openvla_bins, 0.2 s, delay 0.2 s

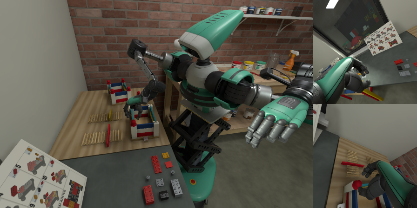R -122 64 768, -11 83 54, -95 -25 20, 36, tips 15 21 124, 24 72 125, 7 72 125, -10 40 66, -21 39 59. L 267 97 392, -24 90 37, 81 -2 59, 17, tips 15 -31 124, 24 -62 126, 6 -63 126, -10 -40 66, -21 -39 60. Base. Camera 1385, 3 -86 -52

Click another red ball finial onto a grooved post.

128 128 128 128 128 128 95 128 128 128 128 128 128 128 128 128 128 128 128 128 128 128 128 128 128 128 128 128 45 128 128 128 128 128 128 128 128 128 128 128 128 128 128 128 110 140 113
